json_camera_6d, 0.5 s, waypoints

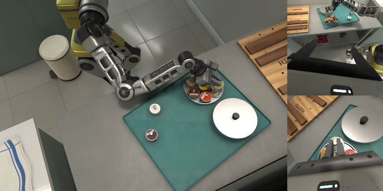R 336 -62 1135, 77 39 51, -18 89 -41, 11. L 99 -650 1184, 21 96 17, -97 18 15, 110. Camera 1142, -9 -43 -90
{"right": {"position": [0.336, -0.062, 1.135], "rotation": [0.611, -0.223, -0.759, -0.181, 0.894, -0.409], "gripper": 0.011}, "left": {"position": [0.099, -0.650, 1.184], "rotation": [-0.118, 0.193, -0.974, -0.971, 0.185, 0.154], "gripper": 0.110}}

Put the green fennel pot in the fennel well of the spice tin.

{"right": {"position": [0.338, -0.048, 1.165], "rotation": [0.611, -0.223, -0.760, -0.182, 0.894, -0.409], "gripper": 0.000}, "left": {"position": [0.099, -0.650, 1.184], "rotation": [-0.117, 0.193, -0.974, -0.971, 0.186, 0.153], "gripper": 0.110}}
